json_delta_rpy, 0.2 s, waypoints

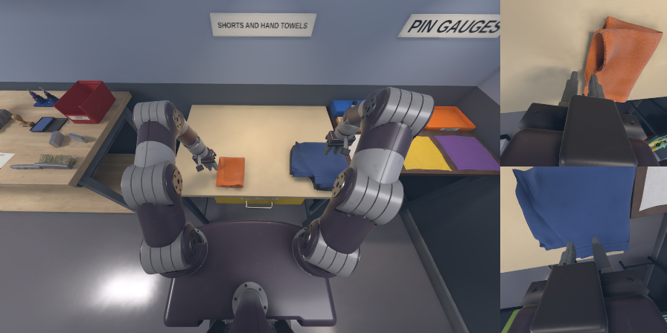R 481 -376 974, 8 -5 -100, 0 -100 5, 33. L 468 192 854, -1 -24 -97, -7 -97 24, 23. Base. Head 0 58. Camera 12 -1 1592, 53 0 -85, 0 -100 0

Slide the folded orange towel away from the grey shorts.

{"right": {"position": {"x": 0.0, "y": 0.1, "z": 0.0}}, "left": {"position": {"x": -0.9, "y": 1.9, "z": 14.3}, "rotation": {"roll": 1.5, "pitch": 0.1, "yaw": 0.4}, "grip": 0.22}}
